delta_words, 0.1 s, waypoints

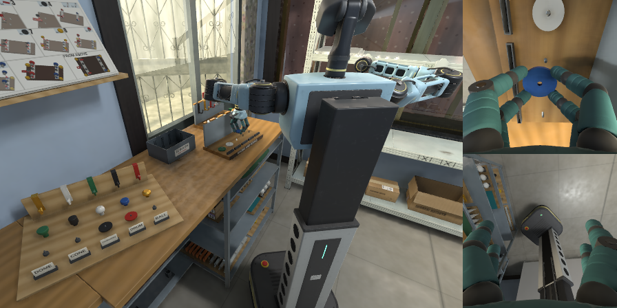R 607 406 1103, 0 100 0, 80 0 -59, 112, tips 19 -66 131, 19 66 131, -19 66 131, -19 -66 131. L 51 584 1240, 0 100 -1, -80 1 60, 27, tips 19 21 131, 19 -23 131, -19 -20 131, -19 19 131. Base. Camera 676, 0 52 86, 100 0 0

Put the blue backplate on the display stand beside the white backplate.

R right 1 tipaway 0i500500500m500500500r500500500 L left 6 down 14 away 7 tipaway 1 close 15t499491498i501514496m501510497r501491497 B500499500
